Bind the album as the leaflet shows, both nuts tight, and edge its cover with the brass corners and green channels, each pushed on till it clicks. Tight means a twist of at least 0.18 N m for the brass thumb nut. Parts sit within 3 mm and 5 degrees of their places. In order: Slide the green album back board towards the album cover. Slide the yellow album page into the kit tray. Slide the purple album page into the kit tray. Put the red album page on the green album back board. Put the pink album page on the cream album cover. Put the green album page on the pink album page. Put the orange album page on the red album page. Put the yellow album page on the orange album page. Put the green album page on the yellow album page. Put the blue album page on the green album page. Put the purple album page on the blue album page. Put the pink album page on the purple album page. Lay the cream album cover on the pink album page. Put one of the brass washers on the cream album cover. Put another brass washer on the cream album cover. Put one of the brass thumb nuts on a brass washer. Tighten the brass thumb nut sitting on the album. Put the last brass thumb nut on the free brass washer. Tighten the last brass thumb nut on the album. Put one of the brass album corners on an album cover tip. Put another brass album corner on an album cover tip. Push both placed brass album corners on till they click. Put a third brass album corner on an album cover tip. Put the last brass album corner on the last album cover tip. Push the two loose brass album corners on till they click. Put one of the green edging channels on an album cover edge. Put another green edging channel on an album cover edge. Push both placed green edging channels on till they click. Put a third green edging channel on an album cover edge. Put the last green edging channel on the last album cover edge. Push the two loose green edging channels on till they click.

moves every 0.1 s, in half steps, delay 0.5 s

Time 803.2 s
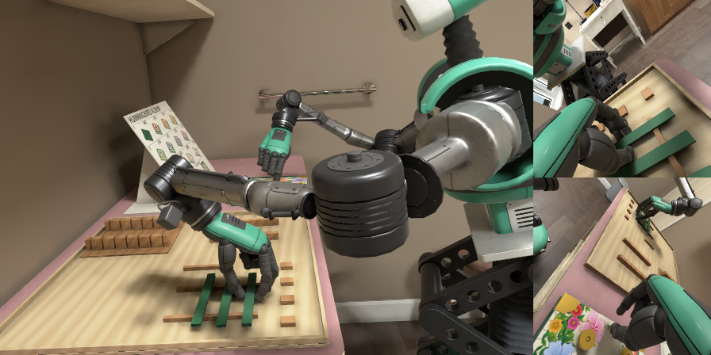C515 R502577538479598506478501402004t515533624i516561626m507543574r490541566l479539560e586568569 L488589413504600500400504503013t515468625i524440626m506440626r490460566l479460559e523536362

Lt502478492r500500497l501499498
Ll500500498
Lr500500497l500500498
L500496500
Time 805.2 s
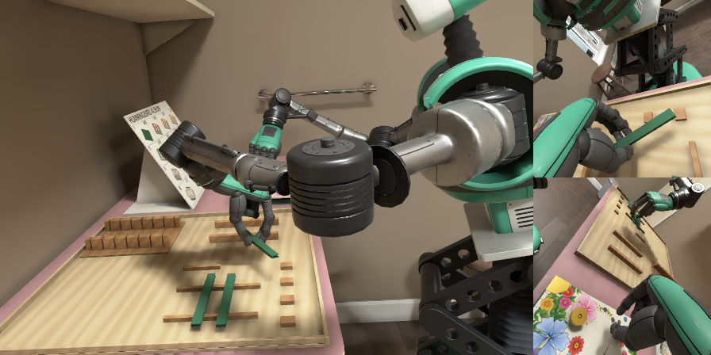C515 R495575546481598501474496403004t515533624i516561626m507543574r490541566l479539560e581565568 L490579449503600501414503449009t515466624i524443625m506442625r490457556l478458551e516533372

R488500513 L504500581502462501500
R488500513498502499500 L504502581502462501500e487494529
R489502515496502499500 L504502581502462501500
R491502516 L504500581502462501500
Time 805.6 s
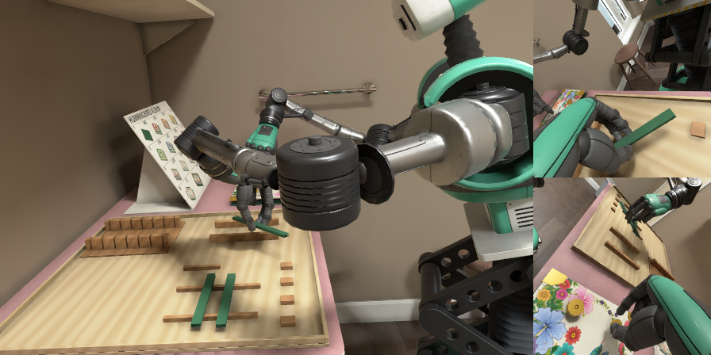C515 R493575549482598500473495404004t515533624i516561626m507543574r490541566l479539560e580564568 L491578464503600502429503430009t515466624i524443625m506442625r490457556l478458551e513534376

R489502515498502499500 L504502581502462501500
R489504513498502499500 L504502581501462503500
R489506513498502499500 L504502581501462503500e487482548
R489504513498502499500 L504504581502462501500e488478553
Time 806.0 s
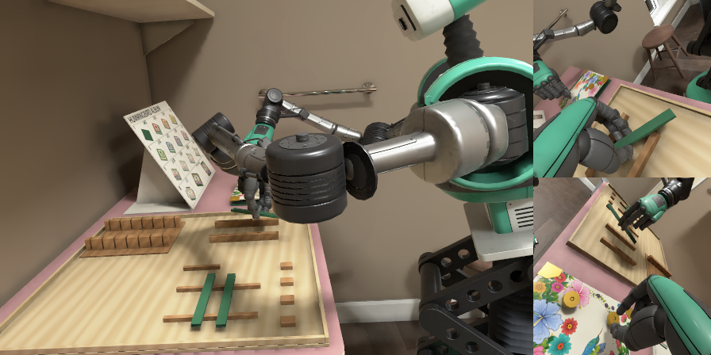C515 R490575552483599497471492405004t515533624i516561626m507543574r490541566l479539560e577562568 L492578483502600503454503411009t515466624i524443625m506442625r490457556l478458551e510533384

R489504513498502499500 L504504581502462501500
R489506513498502499500 L504504581499462502500
R489508513498504499500 L501502582499462502500
R489508513498504499500 L503508578501464503500
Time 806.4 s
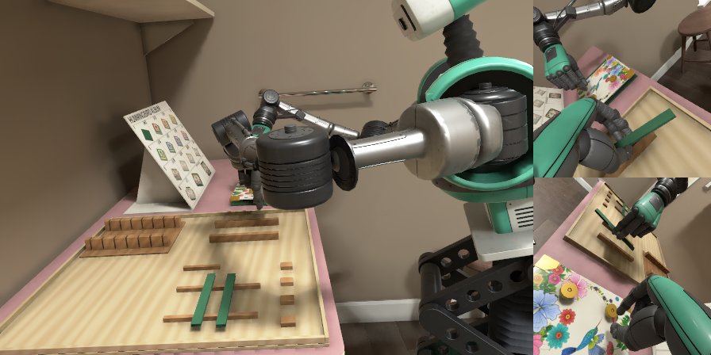C515 R488576555484599496470491405004t515533624i516561626m507543574r490541566l479539560e575561567 L493579501501600503480503402009t515466624i524443625m506442625r490457556l478458551e507531394

R490506512498502499500 L503530558502472501500
R493506510498500499500 L500546534502484501500
R496504507 L500536513501492503500e502508515
L499512504
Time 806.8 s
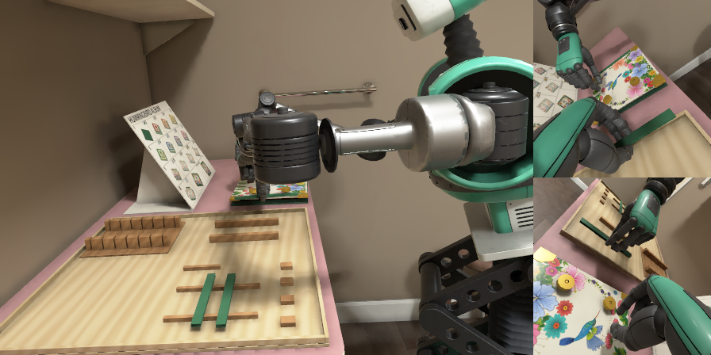C515 R486577558484599494468490406004t515533624i516561626m507543574r490541566l479539560e574560567 L494579516500600503505503400009t515466624i524443625m506442625r490457556l478458551e505528404

R500498500500502500500
hold
R500500500500500500500
hold
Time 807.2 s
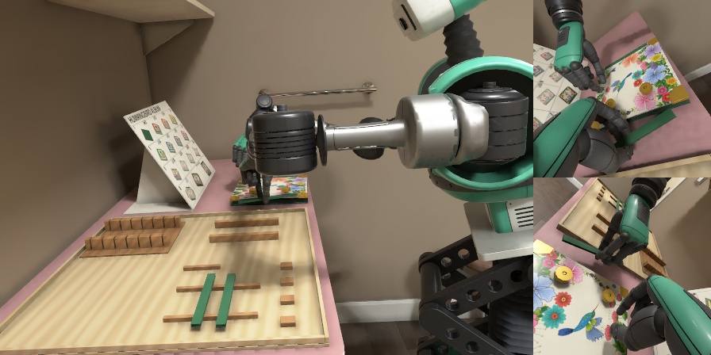C515 R484579561485599493467488406004t515533624i516561626m507543574r490541566l479539560e572558566 L494587527500600503522503402009t515466624i524443625m506442625r490457556l478458551e505529416

L500500500
L501504504
L501508509500498500500
L503508511
L501508511500498500500
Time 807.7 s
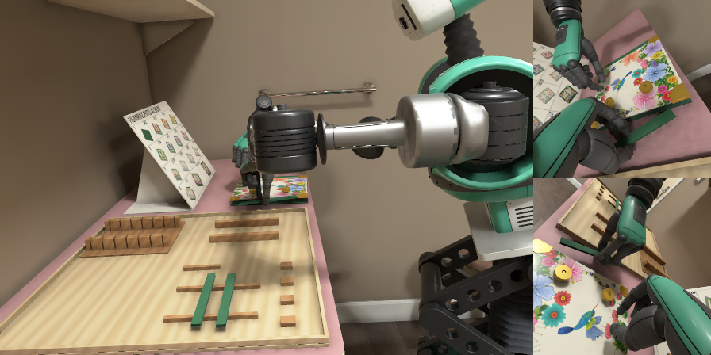C515 R484579561485599493467488406004t515533624i516561626m507543574r490541566l479539560e572558566 L494587527499600504522504403009t515466624i524443625m506442625r490457556l478458551e505528416

hold
hold
hold
L501500503
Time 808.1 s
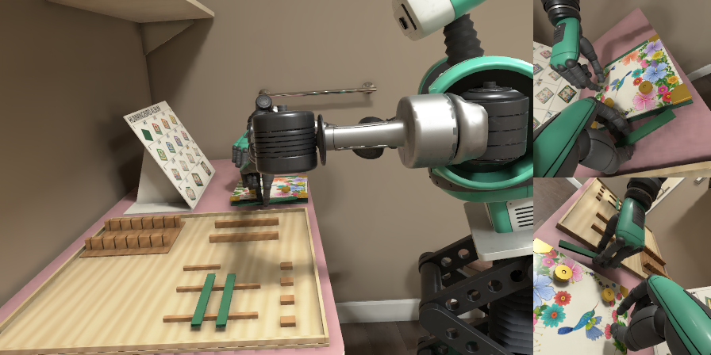C515 R484579561485599493467488406004t515533624i516561626m507543574r490541566l479539560e572558566 L494588528499600504523504403009t515466624i524443625m506442625r490457556l478458551e506529418

hold
L501498504
L501498504
hold
L501500503
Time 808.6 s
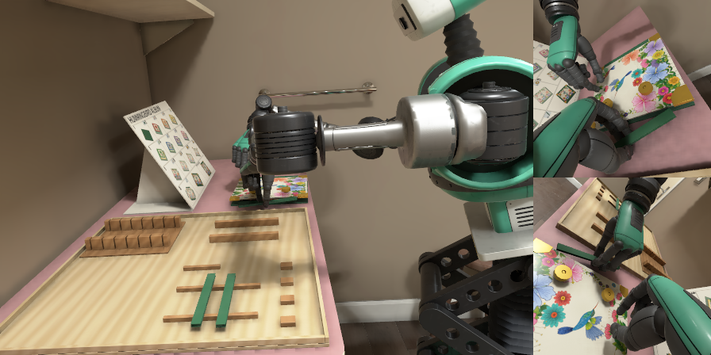C515 R484579561485599493467488406004t515533624i516561626m507543574r490541566l479539560e572558566 L494589529499600504523504403009t515466624i524443625m506442625r490457556l478458551e506529419

L501500504
hold
hold
L500498500
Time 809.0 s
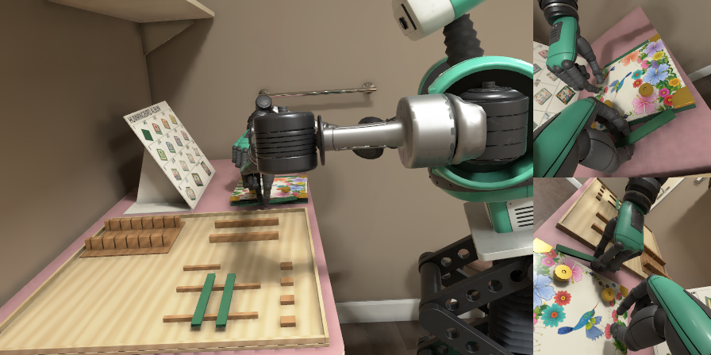C515 R484579561485599493467488406004t515533624i516561626m507543574r490541566l479539560e572558566 L494589530499600504523504403009t515466624i524443625m506442625r490457556l478458551e506530420

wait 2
Lt503483494i498508497m500508496
Lt502486495i498507497m500506497
Lt502489497i499506498m500505498
Lt501491497i499505498m499504498
Lt501492498i499504499
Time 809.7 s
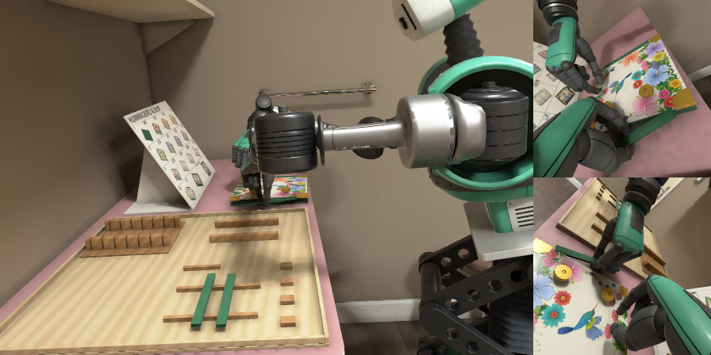C515 R484579561485599493467488406004t515533624i516561626m507543574r490541566l479539560e572558566 L494589531499600504523504403009t515466624i524443625m506442625r490457556l478458551e506530420

Lt501492498m500503499
Lt501493498
Li500504499r500500501
L502500501t500494499l500500501
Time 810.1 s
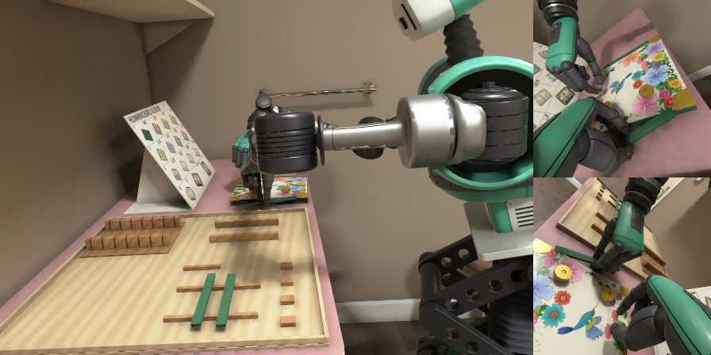C515 R484579561485599493467488406004t515533624i516561626m507543574r490541566l479539560e572558566 L494589531499600504523504403010t515467624i524442625m506442625r490457556l478458551e506530421

L503500503
L503500503500498500500i499503499r500500501
L503498503l501501501
L503498505t501494498r500500501
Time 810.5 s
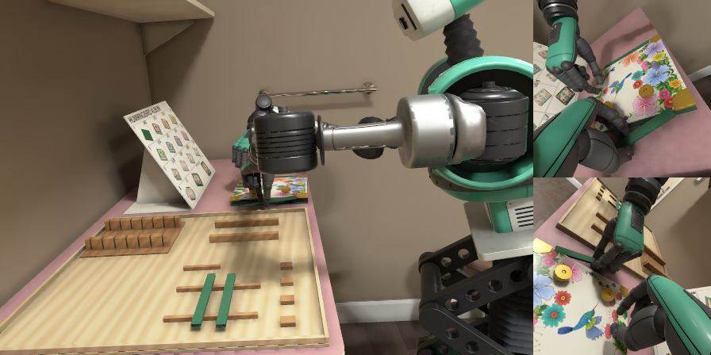C515 R484579561485599493467488406004t515533624i516561626m507543574r490541566l479539560e572558566 L494589531499600504523504403010t515467624i524442626m507442626r490457556l478458551e506530421

L503498505
L503500503m499503499
hold
hold
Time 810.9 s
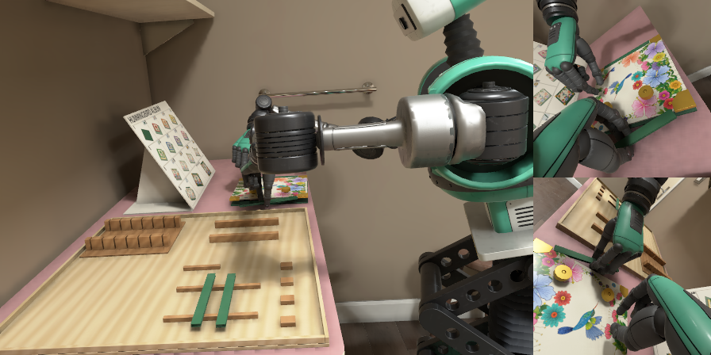C515 R484579561485599493467488406004t515533624i516561626m507543574r490541566l479539560e572558566 L495589531499600504524504403010t515467625i524442626m507442626r490458557l478458552e506530421

hold
R507496513501514498500 Lt500497499i500501499m500501499
R513494525499528496500 L501498498t500499500i500501500m501500500
R515492532499536496500 L501498498t500501500i500499500m500499500
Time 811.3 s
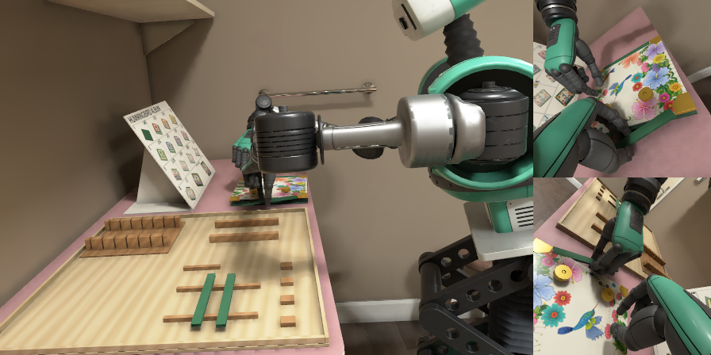C515 R484579561485599493467488406004t515533624i516561626m507543574r490541566l479539560e572558566 L495589532499600504524504403011t515468624i523442626m506442626r490458558l479459553e506530422

R515492532499536496500 L501498498502500501500t500502500i500498500m500498500
R516494530499534496500 L494498498510502503500t500502500i500497500m499497500
R516494530499534496500 L490500497518502503500t500503500i500497500m500497500
R516494530499536496500 L491498495527502506500i500496500m500496500
R513494531499536496500 L495496494533502508500t500501500i500496500
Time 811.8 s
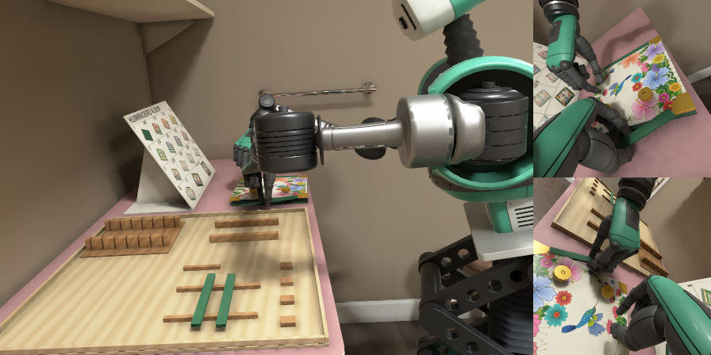C515 R485579564486599495454489412004t515533624i516561626m507543574r490541566l479539560e576560569 L495589532499600504524504403012t515468624i524441626m506441626r490458558l479459553e506530421

R514496529499534496500 L500496494537500509500i500495500
R515498532499534496500 L504496495536502507500i500498500m500498500r500501501l500500501
R515498532499534496500 L506498502526510504500m500499500r500500502l500501504e501520475
R515500532499534496500 L507498513516516503500r500500502
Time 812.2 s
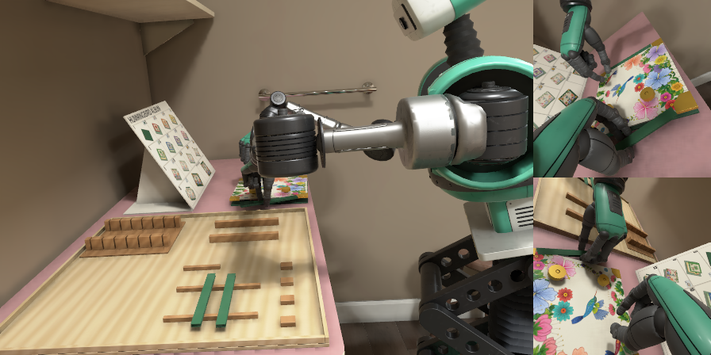C515 R489577571489599497433490427004t515533624i516561626m507543574r490541566l479539560e583562572 L494588532497599513523513404017t515471624i524439625m506438626r490458558l479459553e506532416

R514502529499532496500 L507500519506520502500r500503504l500500503
R512504529501532496500 L507500519502522501500r500503504l500500502
R512506529501532498500 L504496514500518500500
R514508529499534496500 L505496512500516500500r500500502l500500502e501496517
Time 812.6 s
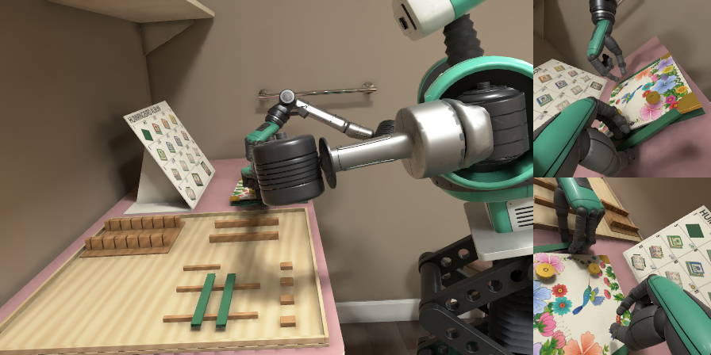C515 R492577578492600499416492447004t515533624i516561626m507543574r490541566l479539560e589563574 L494587532492592537520538410022t515472624i524435625m506435626r490458559l479459553e506539407

R516510530499534496500 L510498509500514500500e502524507
R515510532499534496500 L510500507500512500500r500499501e503532503
R515512532499534496500 L510500507500512500500r500499501l501501501e503534503
R513512531499534496500 L510498507500512500500r500499502e505532506
